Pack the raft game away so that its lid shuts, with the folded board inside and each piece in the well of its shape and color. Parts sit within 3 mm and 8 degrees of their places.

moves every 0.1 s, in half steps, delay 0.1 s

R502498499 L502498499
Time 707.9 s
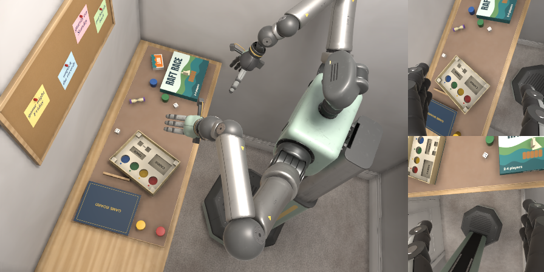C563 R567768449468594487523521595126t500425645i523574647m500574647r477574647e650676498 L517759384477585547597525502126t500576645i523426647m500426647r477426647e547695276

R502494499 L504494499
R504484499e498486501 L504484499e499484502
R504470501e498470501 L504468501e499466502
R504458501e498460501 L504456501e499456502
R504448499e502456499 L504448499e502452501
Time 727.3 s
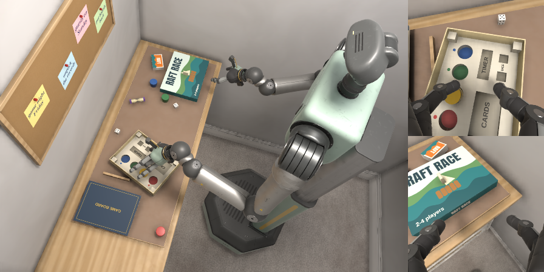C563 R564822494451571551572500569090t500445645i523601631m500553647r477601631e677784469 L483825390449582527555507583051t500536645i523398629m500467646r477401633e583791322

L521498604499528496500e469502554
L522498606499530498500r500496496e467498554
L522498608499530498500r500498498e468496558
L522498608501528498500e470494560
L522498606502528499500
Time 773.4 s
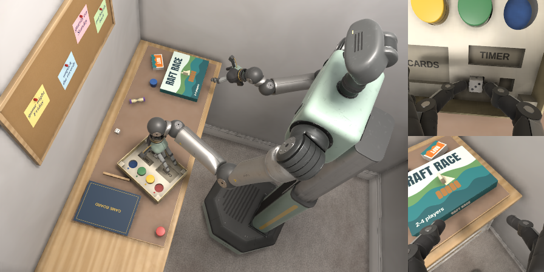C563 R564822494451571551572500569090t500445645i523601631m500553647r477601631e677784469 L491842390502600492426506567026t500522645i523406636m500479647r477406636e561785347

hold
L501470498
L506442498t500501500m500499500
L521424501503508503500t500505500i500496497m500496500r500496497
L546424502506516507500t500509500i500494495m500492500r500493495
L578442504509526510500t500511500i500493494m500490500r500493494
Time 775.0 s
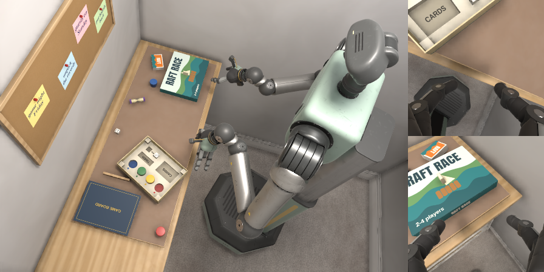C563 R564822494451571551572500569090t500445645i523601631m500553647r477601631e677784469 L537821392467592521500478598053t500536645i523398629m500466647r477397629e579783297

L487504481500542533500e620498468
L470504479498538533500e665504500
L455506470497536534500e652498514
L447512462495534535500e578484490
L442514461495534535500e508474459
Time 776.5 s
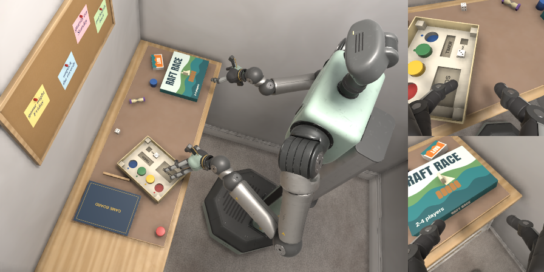C563 R564822494451571551572500569090t500445645i523601631m500553647r477601631e677784469 L518824381443571542559500581053t500536645i523398629m500466647r477397629e607777286

E434487
E422485
E432487
hold
hold
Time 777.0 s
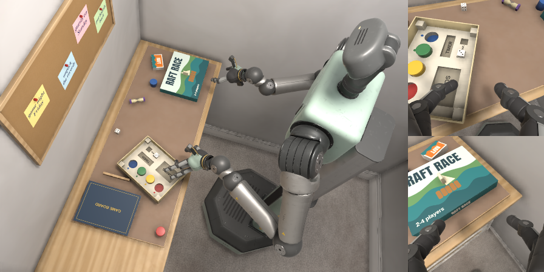C563 R564822494451571551572500569090t500445645i523601631m500553647r477601631e677784469 L518824381443571542559500581053t500536645i523398629m500466647r477397629e607777286

hold
hold
hold
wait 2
B500500502
B500502510
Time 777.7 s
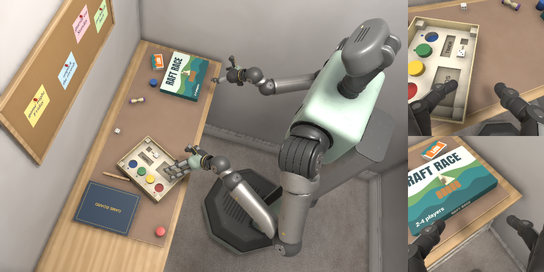C563 R564822494451571551572500569090t500445645i523601631m500553647r477601631e676784469 L518824381443571542559500581053t500536645i523398629m500466647r477397629e607777286

B500505524
B501508539
B501511551
B501513560
B500514566
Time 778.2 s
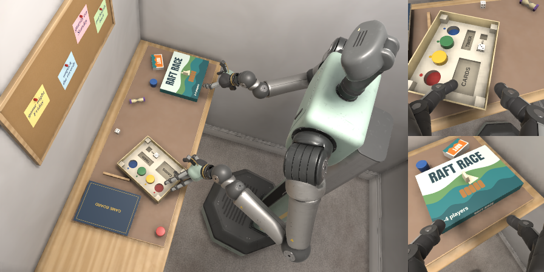C563 R544822476444571543560500580090t500445645i523601631m500553647r477601631e659784470 L517824358437571532546500589053t500536645i523398629m500466647r477397629e619777278

B500515571
B500515573
B501514571
B501514568
B501513562
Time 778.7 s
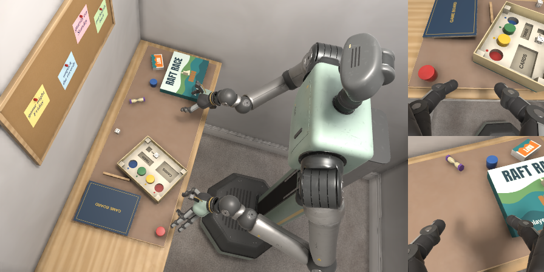C563 R519822443435571528540500592090t500445645i523601631m500553647r477601631e630784464 L521824322431571517523500597053t500536645i523398629m500466647r477397629e642777269

B500511552
B500508540
B500505526
B500502512
hold
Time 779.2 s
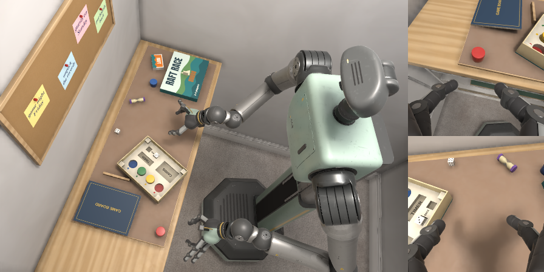C563 R508822419432571518525500597090t500445645i523601631m500553647r477601631e616784459 L529824300430571506508500600053t500536645i523398629m500466647r477397629e654777266

hold
hold
hold
hold
R481498519496512496500
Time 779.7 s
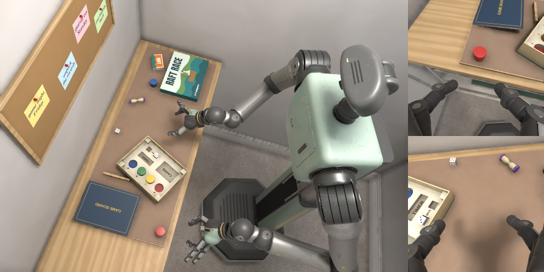C563 R508822420432571517525500597090t500445645i523601631m500553647r477601631e617784459 L529824300430571505508500600053t500536645i523398629m500466647r477397629e654777267

R459500541493526490500
R440502556491538489500
R430504565491544489500
R429502569491546489500e402492475
R430502567493548490500e396480481
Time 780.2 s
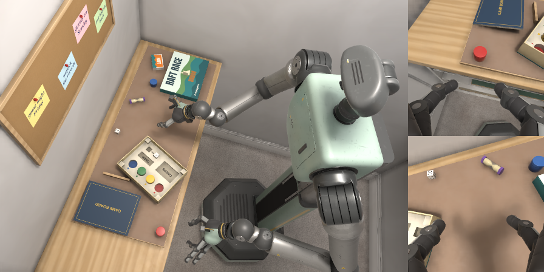C563 R494823433445578531552503585090t500445645i523601631m500553647r477601631e598786450 L529824300430571505508500600053t500536645i523398629m500466647r477397629e654777267

R431500569496548494500e394472479
R430500567500548496500
R429502569502548496500
R430504567504546498500
R434516563506546500500
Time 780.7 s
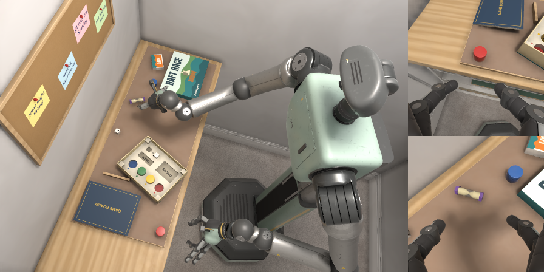C563 R473825454470581551587500550090t500445645i523601631m500553647r477601631e571777441 L529824300430571505508500600053t500536645i523398629m500466647r477397629e654777267

R442528556506542502500e414448440
R466540534504524502500e447462454
R489546515502508502500e476484466
R502534502
hold
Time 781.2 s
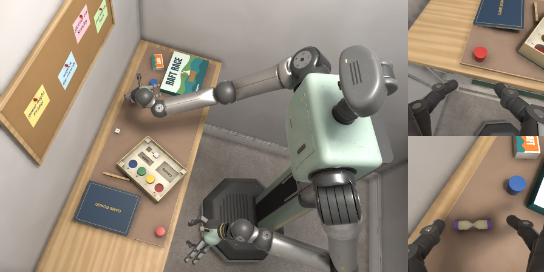C563 R464834462482579559595499531090t500445645i523601631m500553647r477601631e558769429 L529824300430571506508500600053t500536645i523398629m500466647r477397629e655777267

hold
hold
R494520498500504500500
R486540497500506500500
R490546495
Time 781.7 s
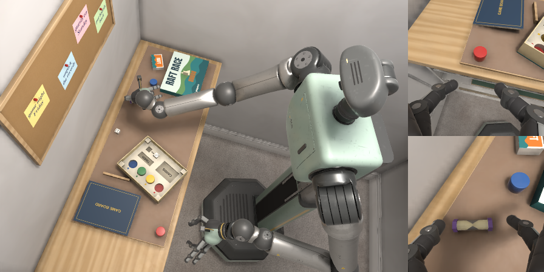C563 R463838462482579559596500529090t500445645i523601631m500553647r477601631e554765425 L529824300430571505508500600053t500536645i523398629m500466647r477397629e655777267

R498538496
R504522500
hold
hold
Rt500502500i500502498m500498500r500502498
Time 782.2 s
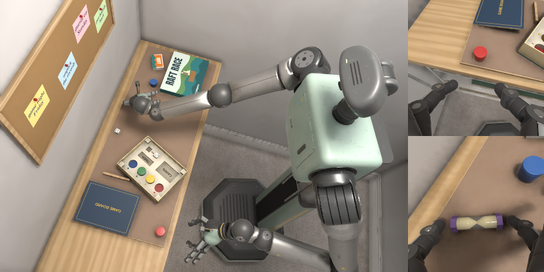C563 R462845461483579559596500529090t500445645i523601631m500553647r477601631e551762423 L529824300430571506508500600053t500536645i523398629m500466647r477397629e655777267

Rt500505500m500495500
Rt500509500m500492500
Rt500511500i500502498m500489500r500502498
Rt500509500m500495500
R504498500t500507500m500495500
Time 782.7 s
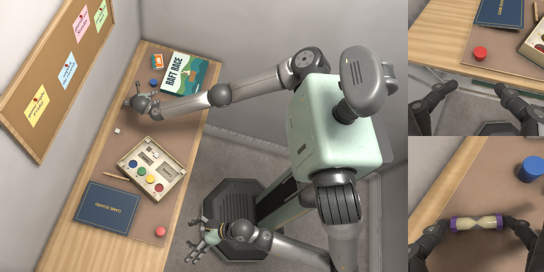C563 R462845462483579559596500529073t500454645i523600631m500544647r477600631e551762423 L529824300430571506508500600053t500536645i523398629m500466647r477397629e655777267

Rt500495500i500502498r500502498
Rt500495500i500500499m500494500r500500499
Rt500498500i500499501m500493500r500499501
Rt500502500i500499501m500494500r500499501
Rt500504500
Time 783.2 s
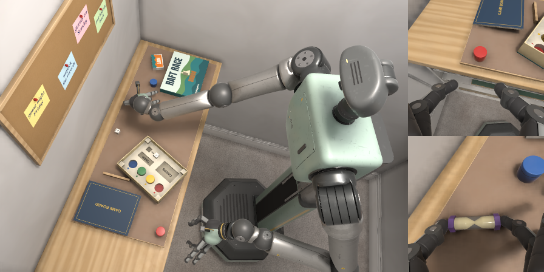C563 R462845461483579559596500529072t500451645i523598633m500541647r477598633e551762423 L529824300430571506508500600053t500536645i523398629m500466647r477397629e655777267

hold
Ri500499500r500499500
Rm500495500
hold
R504496502i500497502r500497502
hold
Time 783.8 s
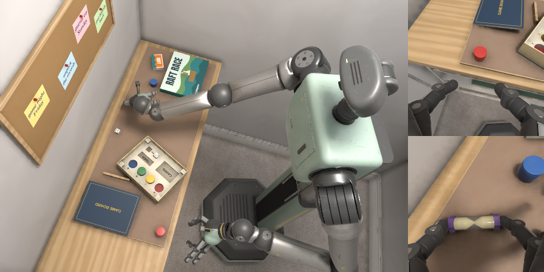C563 R462845461483579559596500529072t500451645i523596634m500541647r477596634e551762423 L529824300430571506508500600053t500536645i523398629m500466647r477397629e655777267

hold
hold
R504466502
R504434502
R504414502e516514529
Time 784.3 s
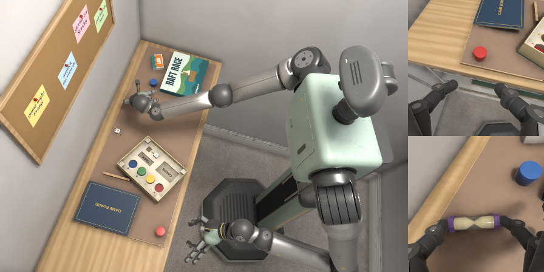C563 R462838462482579559596500529072t500451645i523594636m500541647r477594636e554765425 L529824300430571506508500600053t500536645i523398629m500466647r477397629e655777267

R502414496500498500500e508504532
R496444476500486498500
R491484451500470496500
R485500425502452494500
R482498407504438494500
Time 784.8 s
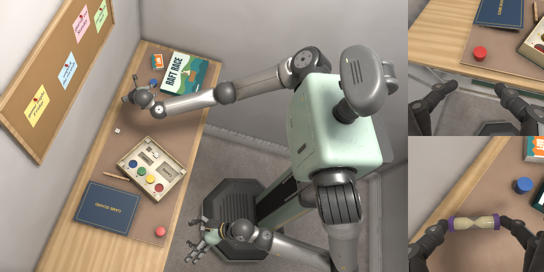C563 R459827452472580554587497549072t500451645i523594636m500541647r477594636e559770429 L529824300430571505508500600053t500536645i523398629m500466647r477397629e655777267

R485488395508426495500
R488478391514418499500e553540518
R492468390520414503500e552534528
R495462394526414504500e546524531
R497458398531416508500e536516532
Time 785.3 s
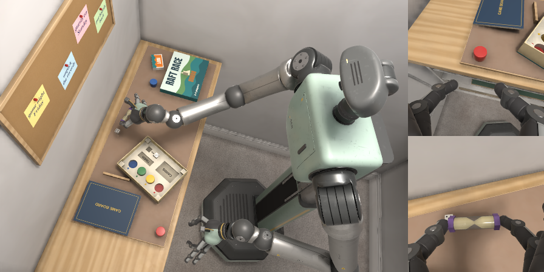C563 R455819419437572530523481595072t500451645i523594636m500541647r477594636e572779435 L529824300430571506508500600053t500536645i523398629m500466647r477397629e655777267

R499456396535414510500e530510534
R503462396537416513500e522504535
R507470393533420516500e516500531
R516486389527420516500e516502527
R524496390517424515500e515502521
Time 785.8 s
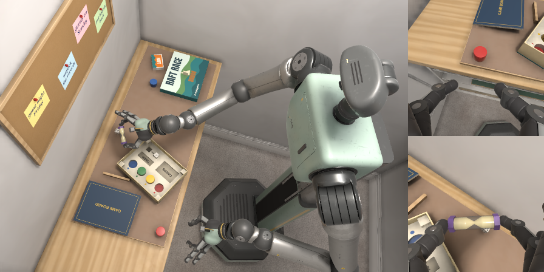C563 R456812391419559498464453581072t500451645i523594636m500541647r477594636e578780443 L529824300430571506508500600053t500536645i523398629m500466647r477397629e654777267

R539506399501430508500e519504517
R554506408484438499500e519504513
R565496431467450486500e517504515
R570488463460464475500e509500515
R565492506467482460500e497492518
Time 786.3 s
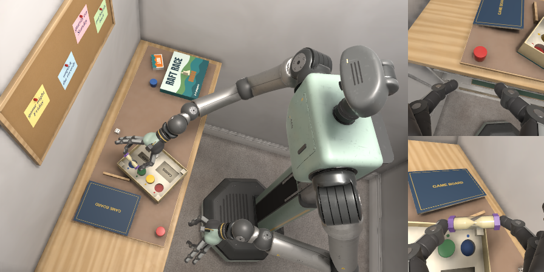C563 R472811369434556449426467559072t500451645i523593636m500541647r477594636e583781448 L529824300430571506508500600053t500536645i523398629m500466647r477397629e654777267

R555508540478498447500e481484517
R530534562501510450500e467478512
R511554569519514459500e458476507
R502554564526514468500
R501542548523510478500
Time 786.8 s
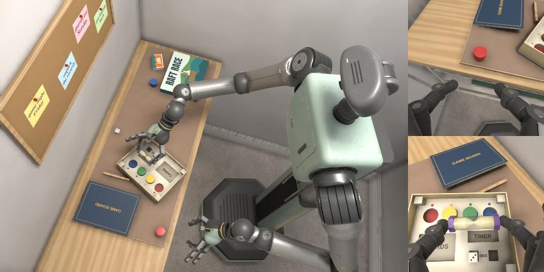C563 R480821383457578455424495564072t500451645i523593636m500541647r477594636e576777451 L529824300430571505508500600053t500536645i523398629m500466647r477397629e654777267

R502538526
R503540508504502498500
R504536502
R500524502502500500500
R500512502
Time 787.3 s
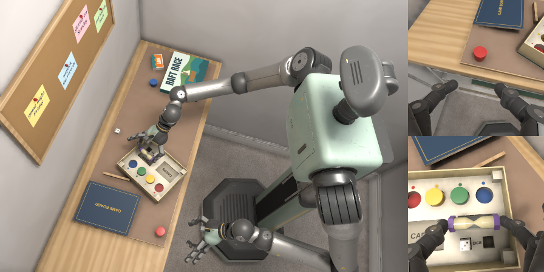C563 R480831386460583461425495566072t500451645i523593636m500541647r477594636e576777450 L529824300430571505508500600053t500536645i523398629m500466647r477397629e654777267

hold
R502498500
hold
R502500500
R498512498
R496526496500498500500
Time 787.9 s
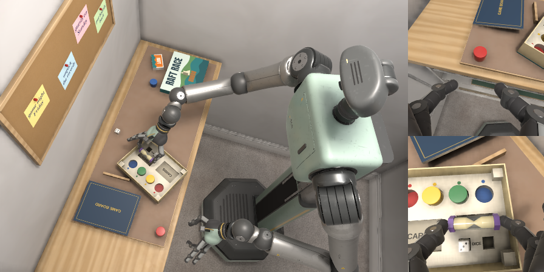C563 R479834386460583461425495565072t500451645i523593636m500541647r477594636e576777449 L529824300430571506508500600053t500536645i523398629m500466647r477397629e654777267

R498530496
R500524498
R502514500
hold
hold
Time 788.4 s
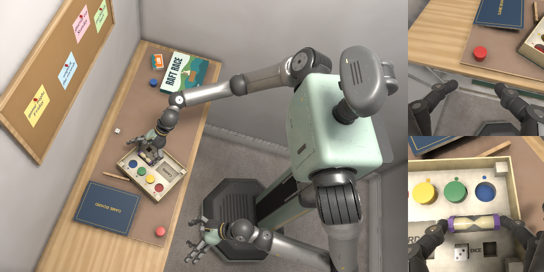C563 R479838386460583461424495565072t500451645i523593636m500541647r477594636e575777448 L529824300430571506508500600053t500536645i523398629m500466647r477397629e654777267

R502500500500498500500
R502502500
R502508500
R502512502
R502508502
hold
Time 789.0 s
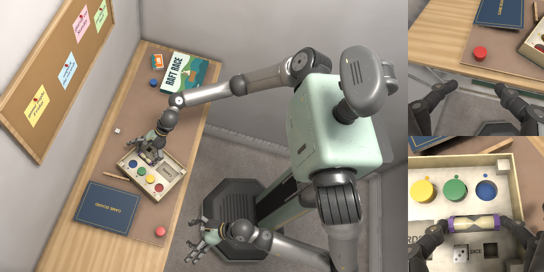C563 R479841386461583460423495564072t500451645i523593636m500541647r477594636e575777447 L529824300430571506508500600053t500536645i523398629m500466647r477397629e654777267

hold
R502498500t500503500m500497499
Rt500501500m500499500
Rt500499500m500501500
hold
Rt500498500m500501500
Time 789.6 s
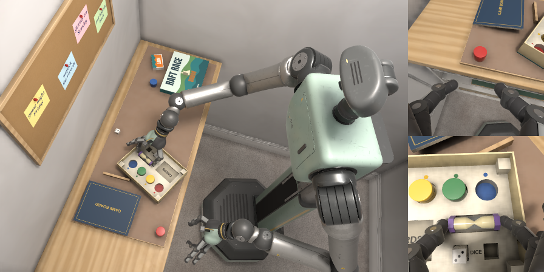C563 R479841386461583460423495564074t500451645i523593636m500542647r477594636e575777447 L529824300430571506508500600053t500536645i523398629m500466647r477397629e654777267

Rm500501500
Rt500496500m500503500
Rt500497500
Rt500499500i500503498m500504500r500503498
Rt500501500i500506496m500504500r500506496
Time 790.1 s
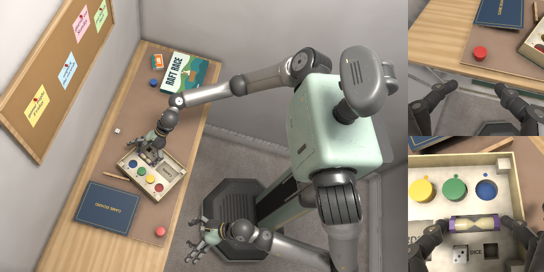C563 R479841386461583460423495564081t500448645i523599632m500547647r477599632e575777447 L529824300430571506508500600053t500536645i523398629m500466647r477397629e654777267

Rt500502500i500507495r500507495
Rt500502500i500505495r500505496
Rt500502500i500503497r500503497
Ri500502498
Ri500502498r500503497
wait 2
R502468500
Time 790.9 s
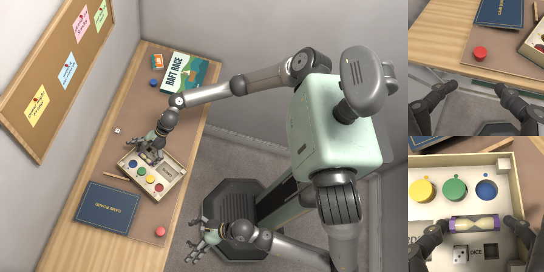C563 R479841386461583460424495564080t500450645i523598633m500548647r477600632e575777447 L529824300430571506508500600053t500536645i523398629m500466647r477397629e654777267

R500440502500502500500t500501500i500505496m500499500r500503497
R487426513500514496500t500505500m500496500
R474430526501528490500t500508500m500492500
R462454537501540488500t500511500m500489500r500503497e465480488
R459484543503546488500t500509500m500488500
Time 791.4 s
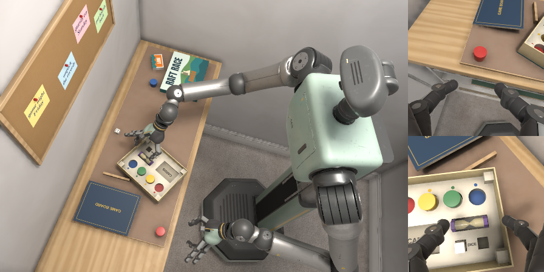C563 R475826389459585466433498575071t500454645i523601631m500543647r477599632e570774447 L529824300430571505508500600053t500536645i523398629m500466647r477397629e654777267

R457496545503548490500t500507500m500488500
R457496543503548492500t500508500m500488500
R455498545502550494500t500510500m500494500
R455498545502550496500t500511500m500495500
R457498545502550500500t500508498i500500499m500487496r500503498
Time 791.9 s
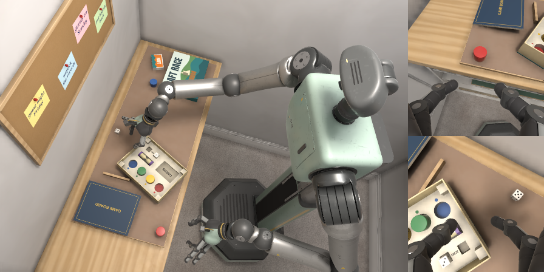C563 R461825403456589490478500597042t500468645i523601630m500528647r477599632e564771441 L529824300430571506508500600053t500536645i523398629m500466647r477397629e654777267

R455496545502550502500t500501500i500501499m500498500r500504497e485492481
R457498543502550504500t500502500e485494479
R457500543502550506500e483490481
R459514541501548508500t500502500i500504497m500502500
R463528539501542510500r500502498
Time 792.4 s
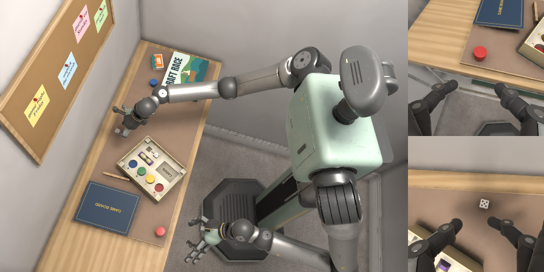C563 R449826414454588509520500598036t500472645i523600631m500525647r477601631e559769436 L529824300430571505508500600053t500536645i523398629m500466647r477397629e655777267

R478540526503526508500i500502498e487492479
R493542511
R502528502
hold
hold
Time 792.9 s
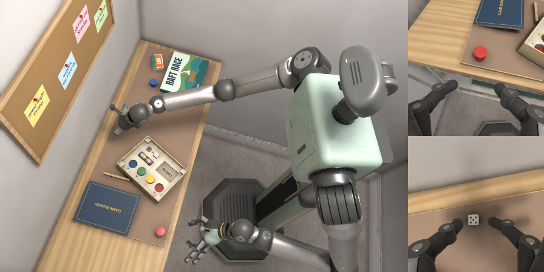C563 R445835419453587517535500594035t500472645i523603629m500525646r477601631e557768433 L529824300430571506508500600053t500536645i523398629m500466647r477397629e655777267

hold
hold
hold
R502500500
hold
hold
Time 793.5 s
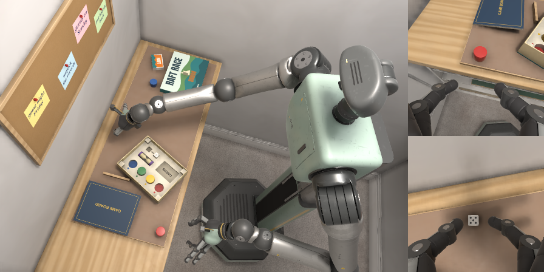C563 R445835419453586517535500594035t500472645i523603629m500525646r477601631e557768433 L529824300430571506508500600053t500536645i523398629m500466647r477397629e655777267

R502498500
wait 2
R498518496500506500500
R493536490500512500500
R493540492
R500534498
R504520502
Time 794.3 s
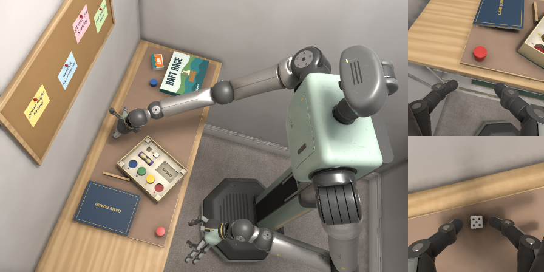C563 R443842417454587520540500592035t500472645i523603629m500525646r477601631e553765427 L529824300430571506508500600053t500536645i523398629m500466647r477397629e655777267

hold
hold
Rt500501500m500499500r500502498
Rt500505500m500495500
Rt500508500m500492500
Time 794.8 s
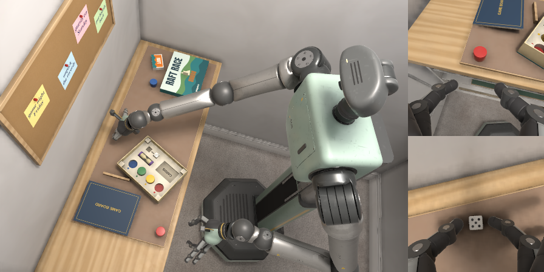C563 R443844418454586520540500592035t500473645i523603629m500525646r477601631e553765426 L529824300430571506508500600053t500536645i523398629m500466647r477397629e655777267

R502498500t500511500m500489500r500502498
Rt500506500m500496500
Rt500503499i500497502m500496499r500500499
Rt500502499i500495504m500496498r500499501
Ri500494505r500499501
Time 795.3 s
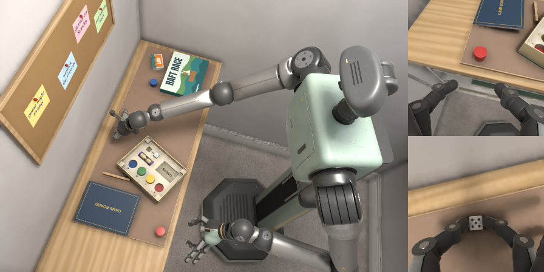C563 R443844418454587520540500592018t500481644i523600631m500516646r477598633e553765426 L529824300430571506508500600053t500536645i523398629m500466647r477397629e655777267

Rt500502500m500496499
Ri500496503r500499500
Ri500496503r500499501
Rt500503499
Rr500497502
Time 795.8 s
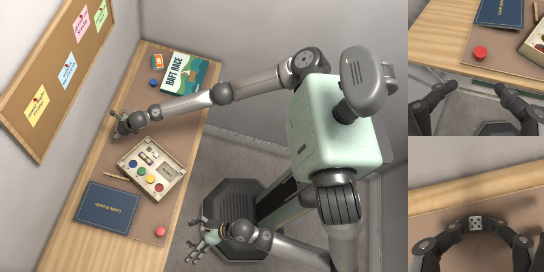C563 R443844418454587520540500592017t500481645i523594636m500516646r477598633e553765426 L529824300430571506508500600053t500536645i523398629m500466647r477397629e655777267

R502494500r500499501
R502470500
R504442500r500499501
R512420497500492500500r500500499
R522416492500482500500e525518538
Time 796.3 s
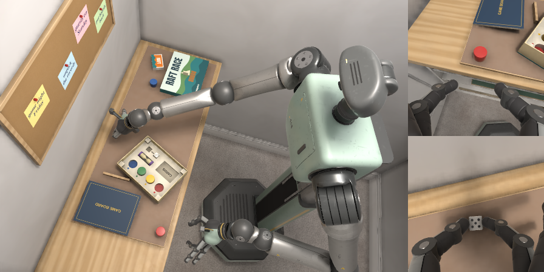C563 R443836417454586520539500592017t500481645i523593636m500516646r477596635e557767431 L529824300430571506508500600053t500536645i523398629m500466647r477397629e655777267

R537438485502466500500
R550470476502454498500
R558492474502448498500
R556496474502448500500
R558500472502448500500e539522517
